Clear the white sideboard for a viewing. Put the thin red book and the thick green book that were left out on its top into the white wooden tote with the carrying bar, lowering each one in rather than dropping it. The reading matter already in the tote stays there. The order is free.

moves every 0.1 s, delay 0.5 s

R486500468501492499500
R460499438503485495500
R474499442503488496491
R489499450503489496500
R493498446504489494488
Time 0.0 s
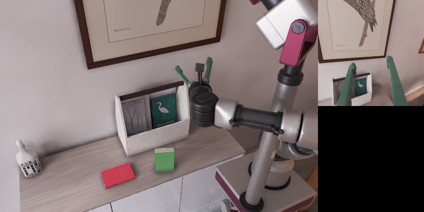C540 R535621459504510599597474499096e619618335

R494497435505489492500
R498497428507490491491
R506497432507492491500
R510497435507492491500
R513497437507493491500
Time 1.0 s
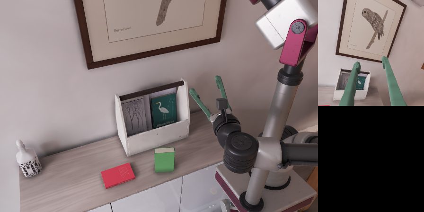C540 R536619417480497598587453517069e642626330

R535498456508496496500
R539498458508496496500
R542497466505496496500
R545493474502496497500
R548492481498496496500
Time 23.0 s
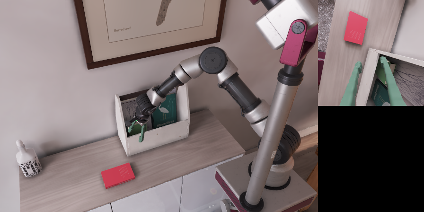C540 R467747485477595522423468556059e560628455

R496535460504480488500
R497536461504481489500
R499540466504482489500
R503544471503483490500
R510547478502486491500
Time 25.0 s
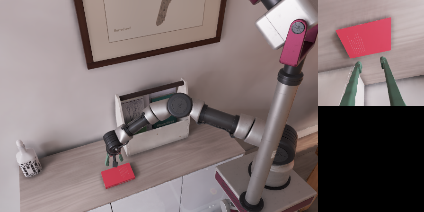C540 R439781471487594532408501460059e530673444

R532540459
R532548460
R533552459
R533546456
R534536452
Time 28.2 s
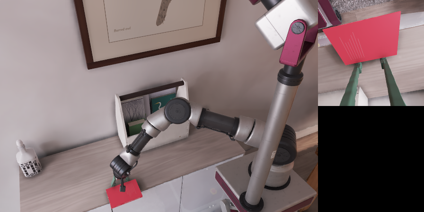C540 R450792447486593533409500460059e526671433

R507482483499515515500
R512487477498518518500
R514493475498518519500
R512496477499516519500e504511526
R512498477499514520500e503517533
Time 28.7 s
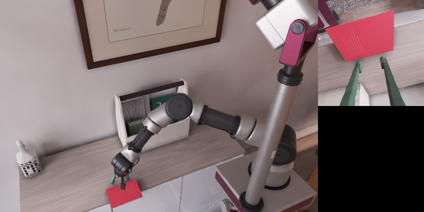C540 R449786447481592533407494463059e528666434

R513498477498515522497e501516526
R514501476499514521500e498519518
R513505474500514521495
R512510474500514522500
R511512475499514522497
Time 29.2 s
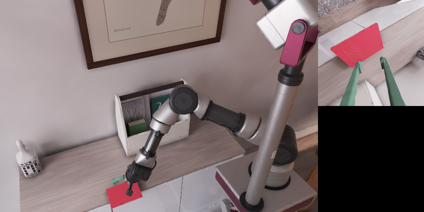C540 R454778438458582538409463480059e530653427

R512514474499514522500
R511515475499514522500
R508518480500514523500
R505520486500514523500
R502522492499513522500
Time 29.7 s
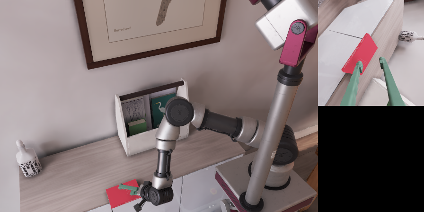C540 R461777426438561549431428502051e526661420

R499522498499511520497
R499519501500508515500
R498514500500505510500
R498507499500502505500
R498504498
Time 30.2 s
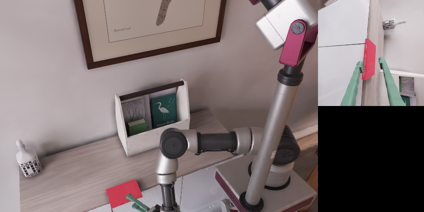C540 R466785417432535565469407517051e520688405

hold
hold
hold
hold
hold
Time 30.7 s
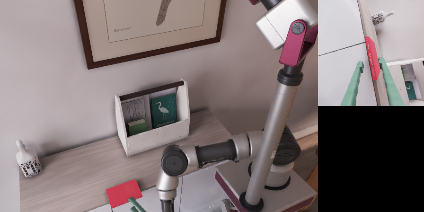C540 R466791418434521572491402520048e521706400

hold
R498504497
R497505496
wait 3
R496504501502501501500
R491504504504501502495
R486504509507500504500
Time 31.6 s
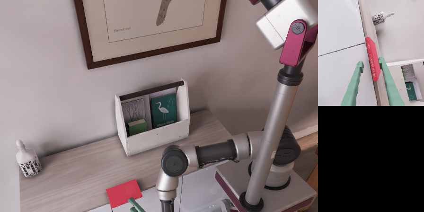C540 R466792417434521572491402520048e522706400

R483504513510500505495
R484504513509500504500
R485503511506500503500
R490503507
R495502503
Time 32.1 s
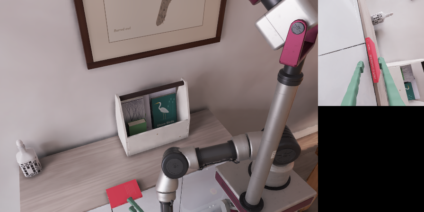C540 R464792419434517573493402516043e522708399

R497502500500499500500
hold
hold
R499502497500500500460
hold
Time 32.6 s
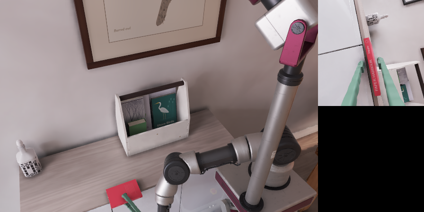C540 R457793426434504575499400504041e524716398

hold
hold
R500505499
hold
hold
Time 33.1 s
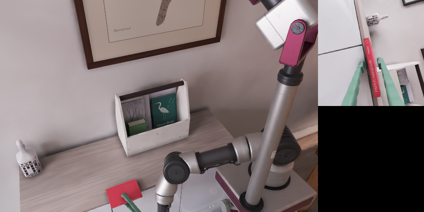C540 R457793426433504574498400504035e523715398

hold
R500500498
R500492499
R502479503498501499500
R506471509495501498500
R511464519491501497500
R517462527488501495500
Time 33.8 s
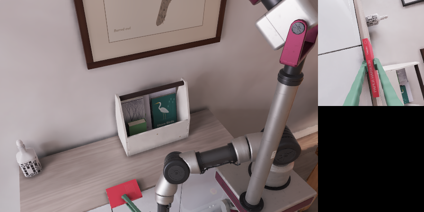C540 R457792426433504574498400504014e523715398

R521462532485501494500
R523462535484502494500
R524462536484503494500
R525460537484503493500
R526460539484502493500
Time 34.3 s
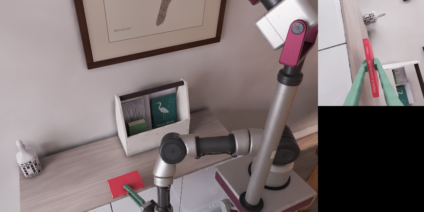C540 R460777432433515573494401515014e520697407

R526463539484502493500
R526468541485502493500
R529474543485502492500
R537481542484501490500
R542488538483502489500
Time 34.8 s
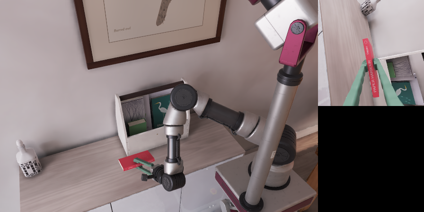C540 R473755454438546563481413545014e531656435

R538495526484504492500
R533502512486505494500e520503521
R527506502486505495500e501507512
R513502487486501497500e486509502
R523508505489507498500e490521524
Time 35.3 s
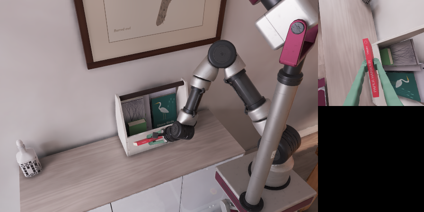C540 R489741478448574544468436570014e568620454

R518504504491511502500e509537561
R512498490491509502500e512539564
R521495496493510500500e507533550
R521496489493510500500e505534549
R522494491496508499500e508536553
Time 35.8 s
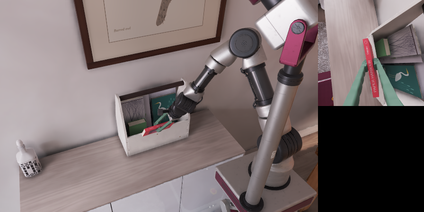C540 R498735492455585529463453580014e587607451

R523494491497505497500e513540560
R525494488496504496500e517544565
R526494485497502496500
R524496481499501496500
hold
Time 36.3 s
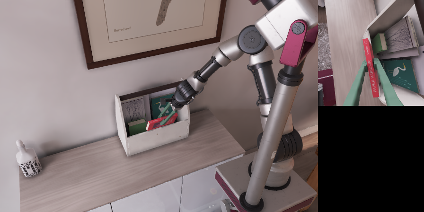C540 R502732499458589521461462584014e596606455

hold
R517500472502500495500
hold
hold
hold
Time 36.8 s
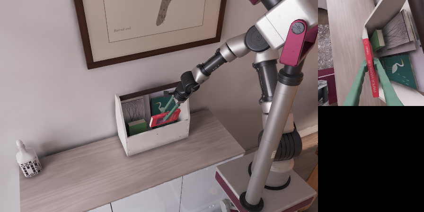C540 R505730505459590515461469587014e605609462

R518500473
R518501476
R518504480500499495500
R519509485499498494500
R519516491497496494500
R517526490495496494500
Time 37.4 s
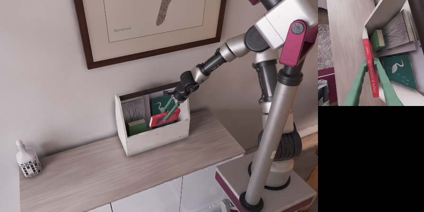C540 R505730505460590515461469587014e605610463

R515537483494496494500
R512546473495495494500
R510552465494495494500
R510555461494496494500
R509554458493496495500
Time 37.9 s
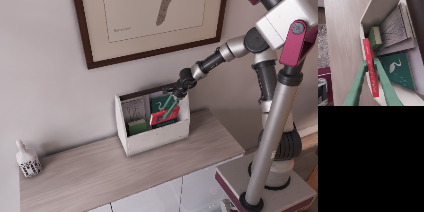C540 R505733514461592511460473587014e607616471

R508549455493496496500
R506547451493496496500
R506540449494496496500
R506531445494497497500
R507522442
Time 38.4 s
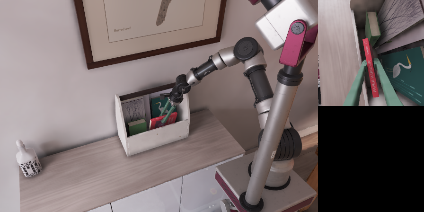C540 R503755523463593504459480589014e604634487

R507515440
R506511439494497498500
hold
hold
R506507439
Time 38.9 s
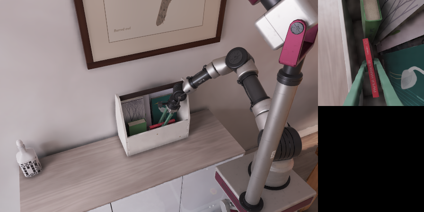C540 R501771527465594501458483589014e599649495

hold
hold
hold
R507508437494497498512
R506507436
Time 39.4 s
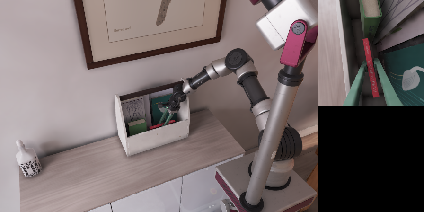C540 R501773528465594501459483589014e598651495

hold
hold
hold
R505507439495497498500
R504506441496497499500
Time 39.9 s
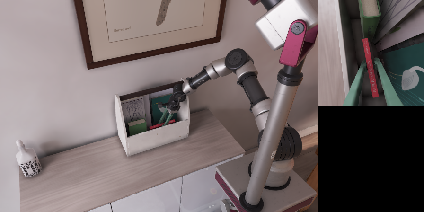C540 R501773528465594501459483590026e598651495

R503502445498497500500
R502497450499498500500
R501488452500500501500
R503479451501500501500
R506470446501500501500
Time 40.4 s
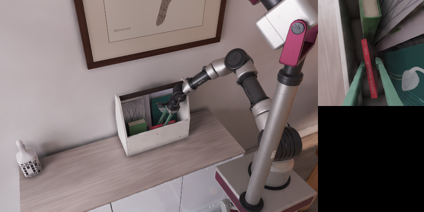C540 R501773528465594502459482589026e598651495

R510464443501501500504
R515462438499501499500
R519464433498500498519
R524470427496500497500e508516513
R528476421494500496523e507518515
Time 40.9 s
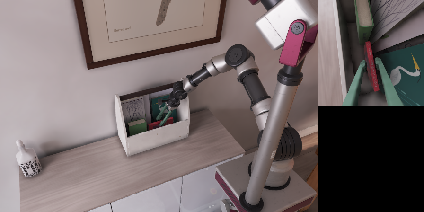C540 R499764532461592510459473587026e597644491

R529480420493499495500
R530484424494499495506
R527489433495498495500
R523494443
R519499453498498496500
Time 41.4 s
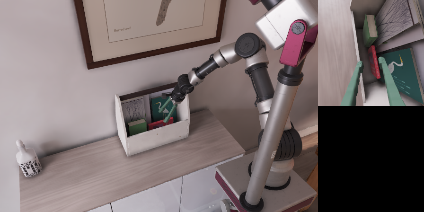C540 R505746521461591512459471586054e602626481

R516501461
hold
hold
hold
R517504466500497496500
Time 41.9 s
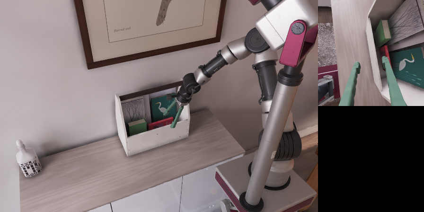C540 R511739505464593506458478588070e609617473

hold
hold
hold
hold
hold
hold
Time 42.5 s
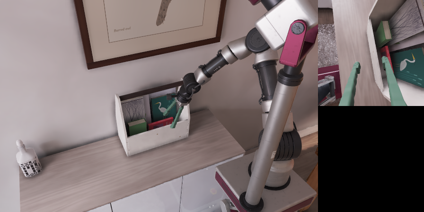C540 R511738504463593505459479589070e609616472

hold
hold
hold
hold
hold
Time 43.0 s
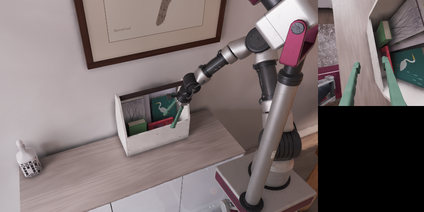C540 R511738505463593505459479589070e609616472

hold
hold
hold
hold
hold
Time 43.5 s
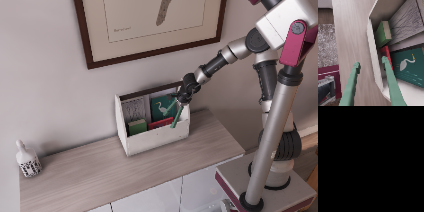C540 R511738505463593505459479589070e609616472

done
